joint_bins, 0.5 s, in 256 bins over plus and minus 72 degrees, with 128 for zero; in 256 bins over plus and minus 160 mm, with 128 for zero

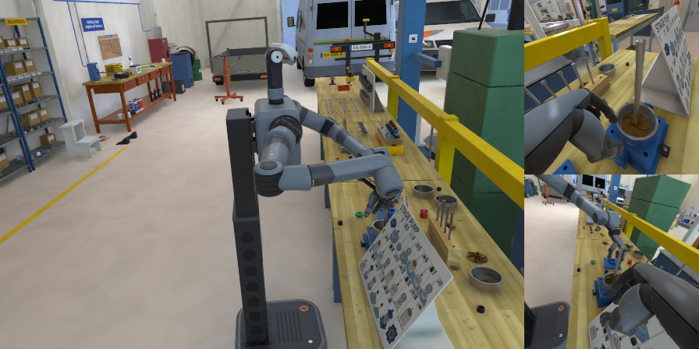R joints -39 75 35 118 123 -78 -36, 332 -382 282, -32 27 -91, 64 77 0, 24, tips 17 27 124, 25 67 124, 6 67 125, -13 40 66. L joints 53 35 -73 101 62 -44 41, 483 -110 155, -36 -25 -90, -72 69 10, 17, tips 16 -23 124, 26 -70 125, 6 -44 75, -13 -40 67. Torso joints 800. Base. Camera -36 -1557 933, 0 92 -38, 100 -3 -7

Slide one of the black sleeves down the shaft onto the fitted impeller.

128 128 128 128 128 128 128 65 128 128 128 128 128 128 128 128 128 128 128 128 117 148 121 142 149 137 84 45 128 128 128 128 128 128 128 128 128 128 128 128 128 128 128 128
